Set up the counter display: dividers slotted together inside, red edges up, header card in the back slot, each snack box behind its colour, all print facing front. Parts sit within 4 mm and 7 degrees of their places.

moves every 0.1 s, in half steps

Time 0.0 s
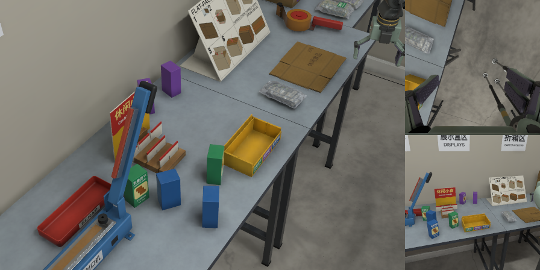C543 R645755616501600506598500480120e729726616

hold
Re498510508
Re488524520
hold
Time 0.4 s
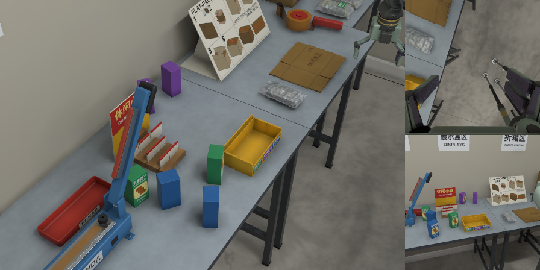C543 R645755616501600506598500480120e728729618

hold
hold
hold
B507500504
B521499511
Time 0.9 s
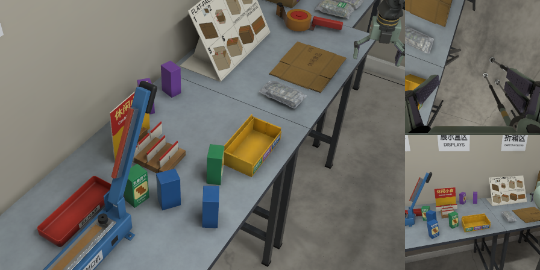C543 R645754616501600507598501481120e726729619

B536499518
B548499524
B556499529
B556499530
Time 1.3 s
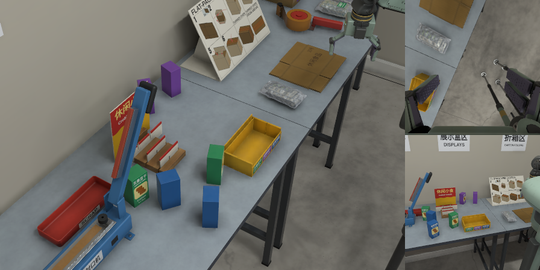C543 R623755623500600507599500487120e705729632

B554499528
B547499524
B536499519
B521500511
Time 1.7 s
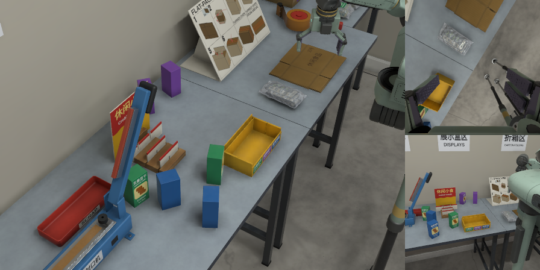C543 R599755629500600506600500495120e680729644

hold
hold
hold
hold
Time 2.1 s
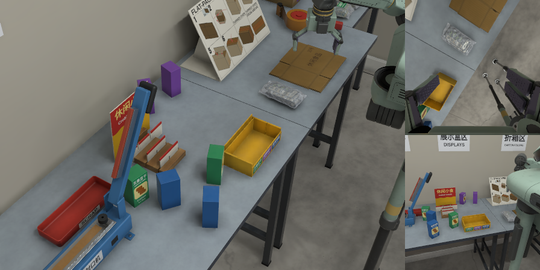C543 R598754629500600507600500495120e678729645

hold
hold
R485504494500492500460e493486496
R464510486498480501460e480476497
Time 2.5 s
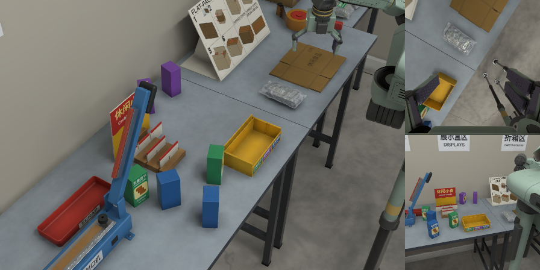C543 R596755629500600506600500498119e678728644

R436516476495464503460e451486512
R413522468495452503460e417504529
R402526465495446503460
R398528462495444505460
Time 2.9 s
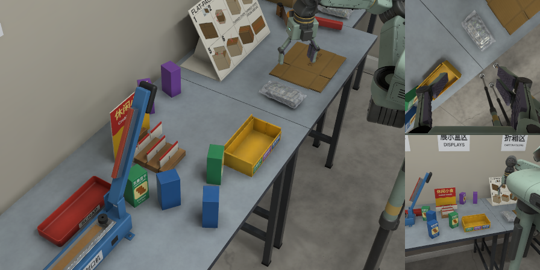C543 R582759624498600503597502525094e662728649

R398528462496444507460
R398526462495444509460
R398526462495444509460
R400526462497444510460
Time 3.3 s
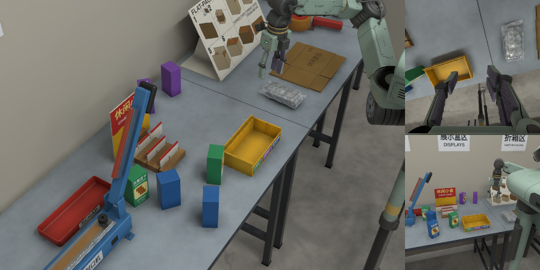C543 R557765614493600496574508567053e639733653

R398526462499444510467
R397528461499442512500
R400528464499444512500
R400526464499446512500
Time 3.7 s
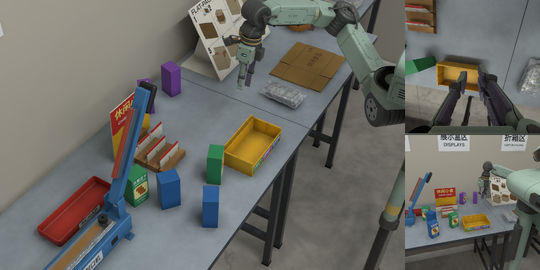C543 R535771606489599491539513591020e618739651

R398526462500446515500
R398528462502446515500e417536471
R398526464502444515500
R398526464502444515500
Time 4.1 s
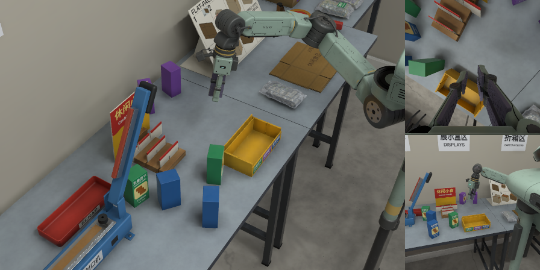C543 R516776599485598487503514599020e599746644

R398528462502444517500
R398528462504444518500
R398528464505446520500
R398526464505448520500
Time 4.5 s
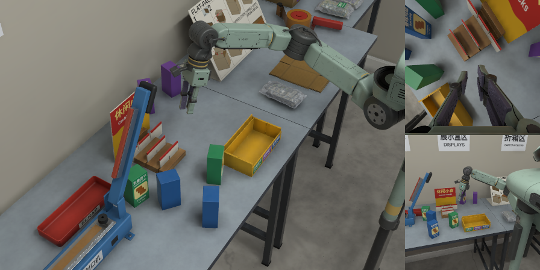C543 R491783590480596481456509589020e583751633

R398526464505448520500
R400526464505448520500
R400528464507448521500
R407530468507452521500
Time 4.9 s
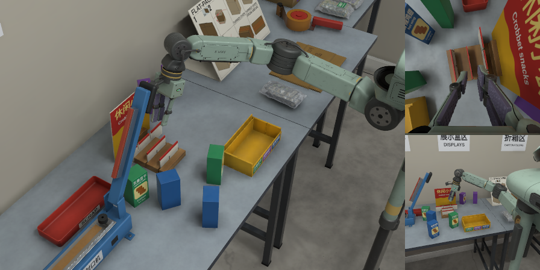C543 R469788581477594475424498565020e569754616

R441538482505470514500
R472542495502488507500
R491528504501498504500
hold
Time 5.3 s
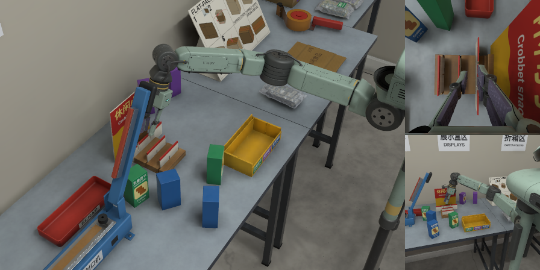C543 R461796579475593474416492554020e564757608

hold
hold
R493510511
R487522517
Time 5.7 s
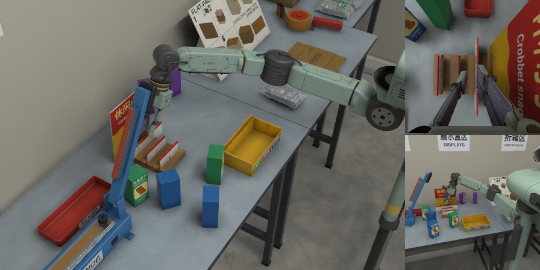C543 R461796579474593474416492554020e564757608

R488536513
R492542506500502500500
R497540503
R499538502
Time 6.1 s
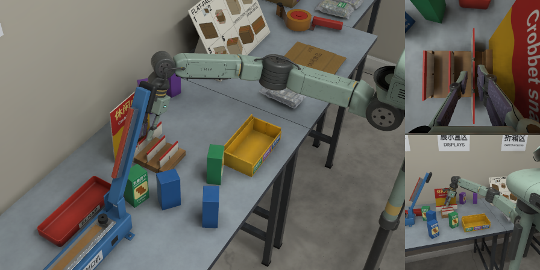C543 R459805582474593474417492555020e564761607

R498528501
R498516499
R500508500
hold
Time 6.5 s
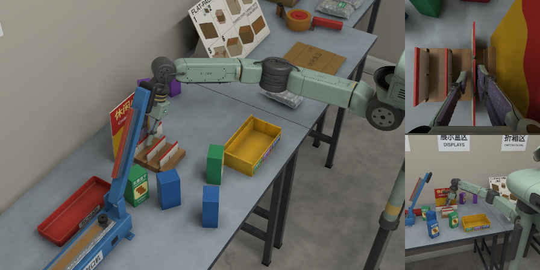C543 R458809582474593474417492555020e564763608

R500500500
R501498498500500500480
hold
hold
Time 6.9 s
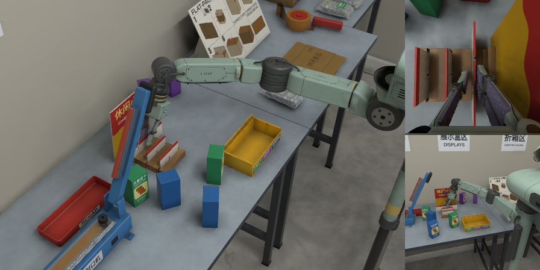C543 R459809582474593474417492555013e564763608

hold
hold
hold
hold
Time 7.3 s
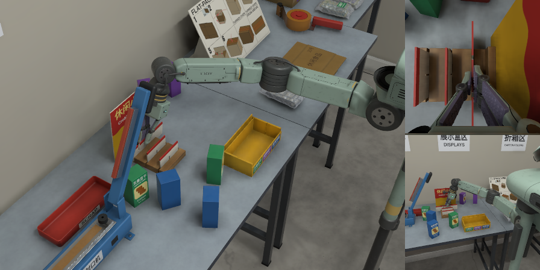C543 R459809582474593474417492555002e564763608

hold
hold
hold
R500484500
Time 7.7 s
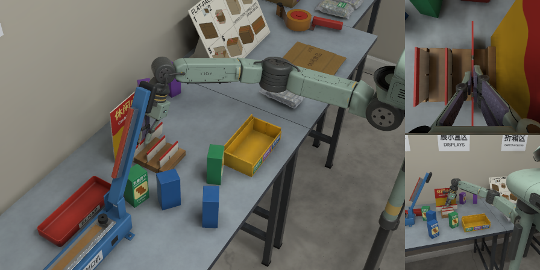C543 R459809582474593474417492555002e564763608

R502464499
R505436497
R509416498
R526420503
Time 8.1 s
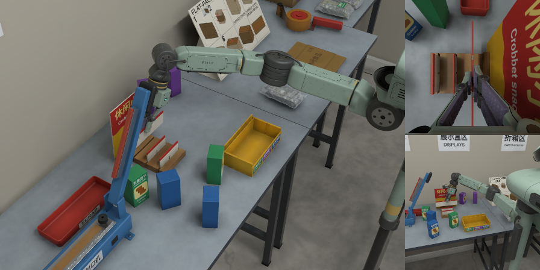C543 R460794581474593474417492555002e564757607

R547438509
R573460522499500498500
R595480530497498495500
R607492533495498495500e575520597
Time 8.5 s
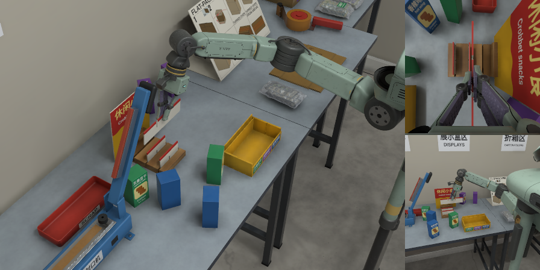C543 R474787585474593474417492555002e574754623

R612496531e579522590
R612496524497500495500e578516577
R609498517e574516564
R608500509497498495500
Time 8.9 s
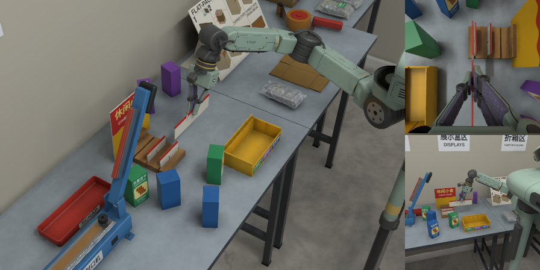C543 R501786591476593473417494555002e591758641

R610502501497498495500
R608504492497500495500
R610508484497500495500
R608510476497498495500
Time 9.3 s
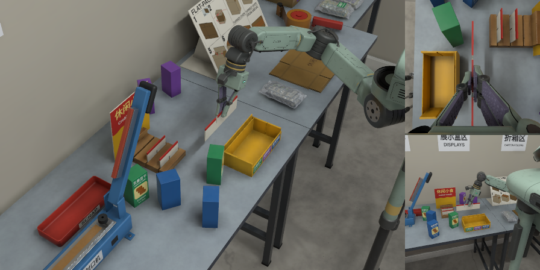C543 R524786589477593471416497555002e607761651

R607510471497498495500
R608512469
R599514471497500495500
R568528479
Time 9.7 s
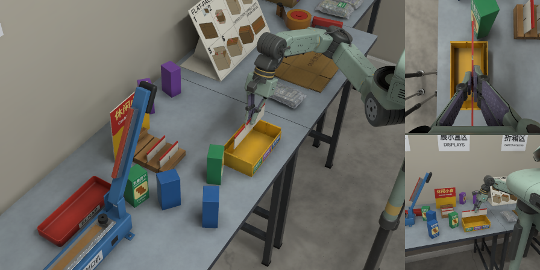C543 R546789582479593470416499555002e621764656

R530538489
R509528496
hold
hold
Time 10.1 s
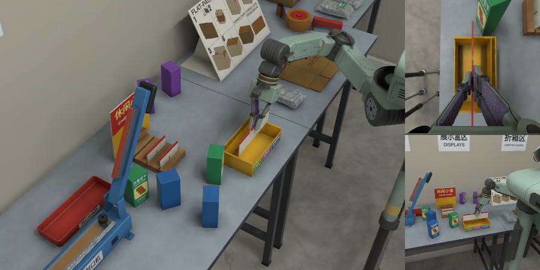C543 R548794582480593470416500555002e624768656

R502508501
R502516501501500502500
R502518501
R500514500
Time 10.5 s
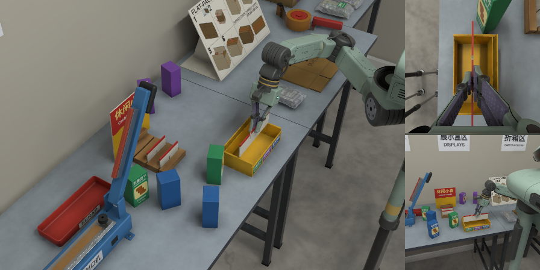C543 R548796582479593470416499554002e625769656

R500510500
R500508500
hold
hold
hold
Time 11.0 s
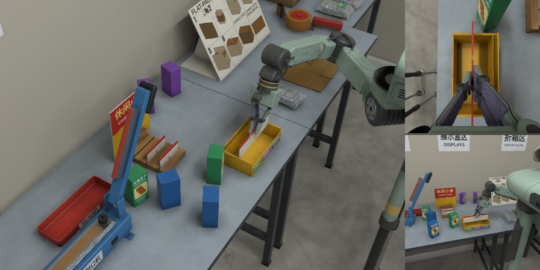C543 R548798582479593470416499555002e625770657

R500506500e500512500
R500516500
R500530500
R500538500
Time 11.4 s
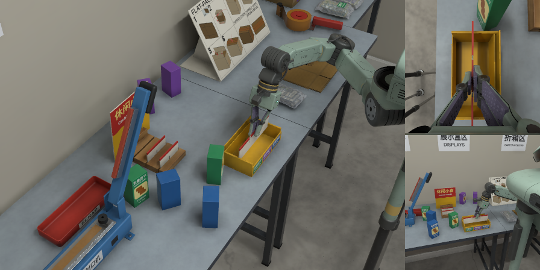C543 R548802582479593470416499555002e626773656

R500542500
R500540500
R500530500
R500516500
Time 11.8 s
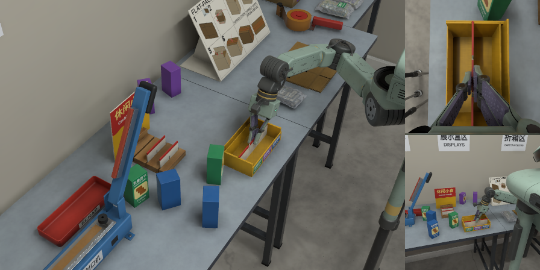C543 R548810582479593470416499555002e627777656

hold
R500504500
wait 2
R499504502500500500510
R499504502500500500509
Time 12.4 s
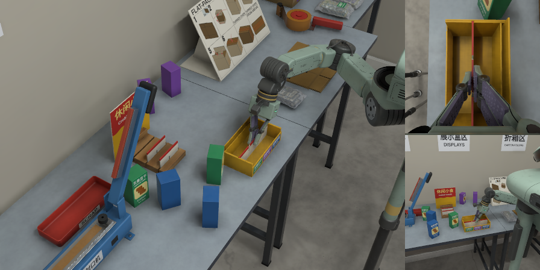C543 R548810582479593470416499555003e627778656

hold
R500500500
hold
hold
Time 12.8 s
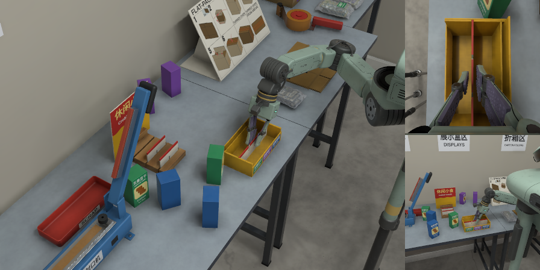C543 R548811582479593470416499555015e628778656

hold
hold
R500484500
R500466500
